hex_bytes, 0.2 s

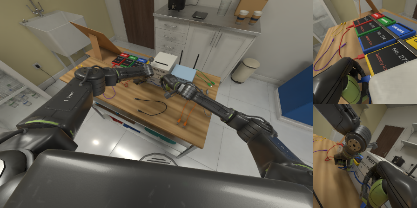R 36 498 470, -36 85 38, -33 -50 80, 0, tips 18 36 106, 20 49 107, 7 45 63, -10 43 56, -22 42 51. L -106 579 582, 19 94 28, 92 -7 -38, 3, tips 15 -33 106, 18 -58 108, 7 -46 63, -11 -43 56, -22 -42 51. Base. Head 7 57. Camera 603, 0 84 55, 100 0 0

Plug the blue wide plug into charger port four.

800800800800800800FF58008008008008008008008008008008008008008008008238187F47FC79878BFFF800800800800800800800800800800800800800800800800800800800800
